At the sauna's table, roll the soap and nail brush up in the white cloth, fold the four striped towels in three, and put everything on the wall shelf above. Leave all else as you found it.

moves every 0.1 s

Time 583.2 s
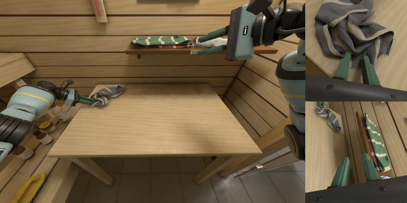C542 R532527340436540566500415553028e604569281 L395618373563570535549500413025e394566285 E500542

L500503500
L501503500
L501504499
L501505499
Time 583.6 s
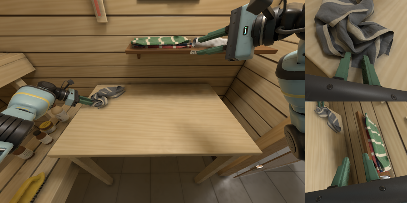C542 R532527340436540566500415552028e604569281 L395618373563569535549500413024e394566285 E500542

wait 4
L499505499
L498505498
L497505496
L496505494
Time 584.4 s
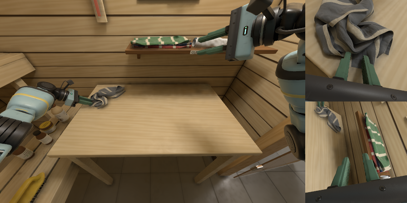C542 R532527340436540566500415553028e604569281 L395618372563569535549500413024e392567284 E500542

L495505494499500501490
L495505495499500501490
L496505496500500501492
L496505497500500501493
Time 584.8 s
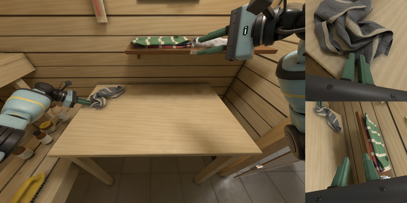C542 R532527340436540566500415552028e604569281 L394618370563569535549500413008e387570280 E500542

L497505498
L498505498499500501495
hold
hold
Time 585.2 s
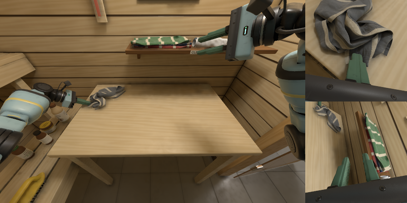C542 R532527340436540566500415552028e604569281 L393618370563569535549500413000e387571279 E500542

L500499501497495503500
L501497501496490506528
L502497501497490505500
L503498501498493502500
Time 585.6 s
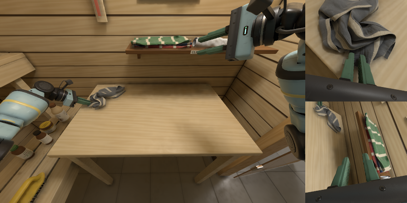C542 R532527340436540566500415553028e604569281 L394617370555574539558500418018e381574274 E500542

L503498502499496501500
hold
hold
hold
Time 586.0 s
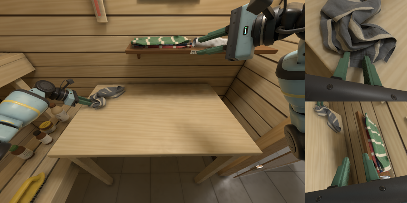C542 R532527340436540566500415553028e604569281 L395617370553575540561500420028e380574273 E500542

hold
L500500500501500499500
hold
hold
hold
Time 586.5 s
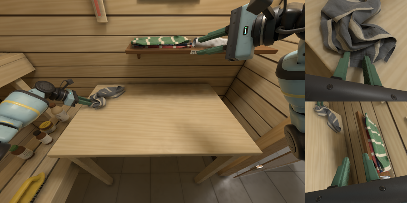C542 R532527340436540566500415553028e604569281 L394617370553574541561500420028e380574273 E500542

L500502500
L500503500
L500504500
L500504500
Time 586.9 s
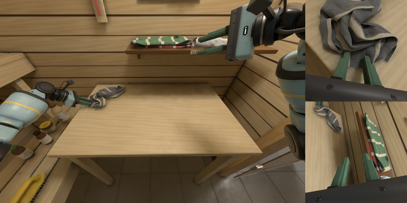C542 R532527340436540566500415553028e604569281 L394618370553574541561500420028e381575273 E500542

L500505500
L500505500
L500505500500500500497
L500506500500500500496
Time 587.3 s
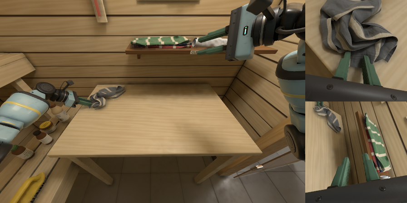C542 R532527340436540566500415552028e604569281 L394618371554573541561500421025e381575273 E500542

hold
L500505500499500501503
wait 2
L500505500
hold
